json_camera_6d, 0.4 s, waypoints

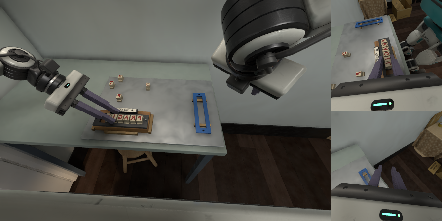R 218 -66 357, 49 7 87, 68 59 -43, 35. L -179 17 457, 70 50 50, -14 79 -60, 28. Base. Camera 443, 0 -59 -80
{"right": {"position": [0.218, -0.066, 0.357], "rotation": [0.543, -0.804, -0.242, 0.681, 0.590, -0.434], "gripper": 0.035}, "left": {"position": [-0.179, 0.017, 0.457], "rotation": [0.698, -0.354, -0.622, -0.135, 0.788, -0.600], "gripper": 0.028}, "base": [0.000, 0.000, 0.000]}

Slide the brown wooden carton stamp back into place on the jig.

{"right": {"position": [0.219, -0.066, 0.358], "rotation": [0.549, -0.801, -0.239, 0.676, 0.593, -0.437], "gripper": 0.035}, "left": {"position": [-0.177, 0.013, 0.460], "rotation": [0.692, -0.353, -0.630, -0.128, 0.798, -0.588], "gripper": 0.028}, "base": [0.000, 0.000, -0.050]}
